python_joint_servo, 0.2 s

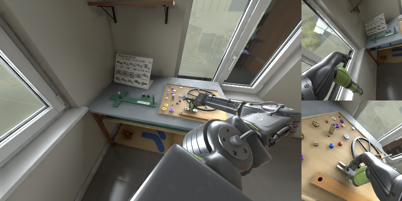R joints 108 121 -131 96 39 -45 66, 206 -692 24, -1 -1 -100, 46 -89 0, 17, tips 15 30 124, 23 62 125, 6 62 125, -10 41 58, -21 39 53. L joints 116 84 -31 130 -54 102 -142, 204 270 500, 24 -11 -97, -86 43 -26, 96, tips 15 12 123, 21 -106 124, 4 -106 125, -13 -107 122, -28 -104 102. Torso joints 400. Base. Head -48 42. Camera 75 -63 616, 50 -55 -67, -74 -67 0
right.servo_j([1.885, 2.107, -2.280, 1.682, 0.689, -0.790, 1.153])
right.gripper.move(0.017)
right.move_thumb(0.015, 0.030, 0.124)
right.move_index(0.023, 0.062, 0.125)
right.move_middle(0.006, 0.062, 0.125)
right.move_ring(-0.010, 0.041, 0.058)
right.move_little(-0.021, 0.039, 0.053)
left.servo_j([2.029, 1.470, -0.549, 2.265, -0.941, 1.785, -2.485])
left.gripper.move(0.096)
left.move_thumb(0.015, 0.012, 0.123)
left.move_index(0.021, -0.106, 0.124)
left.move_middle(0.004, -0.106, 0.125)
left.move_ring(-0.013, -0.107, 0.122)
left.move_little(-0.028, -0.104, 0.102)
torso.move(0.400)
base.move(0.000, 0.000, 0.000)
head.move(-0.836, 0.734)

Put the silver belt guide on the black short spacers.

right.servo_j([1.838, 2.123, -2.178, 1.724, 0.738, -0.840, 1.106])
right.gripper.move(0.002)
right.move_thumb(0.017, 0.049, 0.118)
right.move_index(0.022, 0.053, 0.122)
right.move_middle(0.005, 0.053, 0.121)
right.move_ring(-0.010, 0.041, 0.057)
right.move_little(-0.021, 0.040, 0.052)
left.servo_j([2.029, 1.472, -0.548, 2.265, -0.940, 1.785, -2.486])
